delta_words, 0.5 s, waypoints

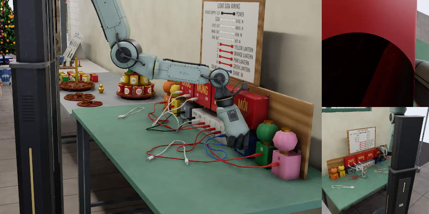R 286 507 1527, 6 89 45, 34 41 -85, 0, tips 22 43 129, 25 65 132, 8 54 76, -14 52 67. Base. Camera 546, 0 23 97, 100 -2 0

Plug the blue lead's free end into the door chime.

R left 2 near 1 tipaway 0 open 3t500495500i500504500m500500500r500500500 B500500500
